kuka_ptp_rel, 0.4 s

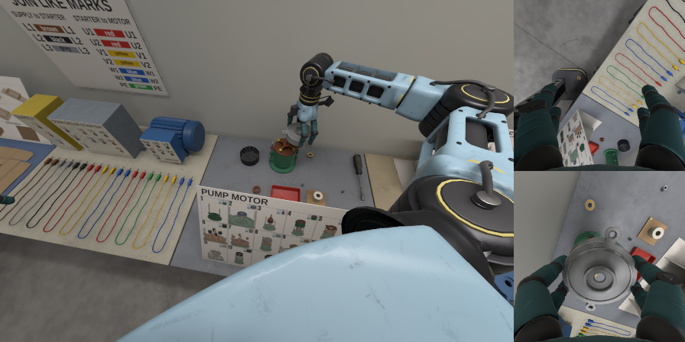R joints 78 71 -84 98 -94 86 34, 468 -375 217, -1 0 -100, -99 13 1, 82, tips 19 -48 131, 19 50 132, -19 49 131, -19 -49 132. L joints 136 82 -123 113 -80 100 29, 399 382 354, 0 0 -100, 100 0 0, 112, tips 19 66 131, 19 -66 131, -19 -66 131, -19 66 131. Torso joints 848. Base. Head -26 57. Camera 117 -31 685, 48 -23 -84, -43 -90 0

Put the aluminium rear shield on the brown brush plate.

R: PTP_REL {A1 1.43, A2 -4.98, A3 -2.62, A4 -4.78, A5 0.18, A6 -1.24, A7 -0.94}
R: GRIP(67.3)
L: PTP_REL {A1 0.11, A2 0.22, A3 0.06, A4 0.30, A5 -0.05, A6 0.14, A7 0.14}
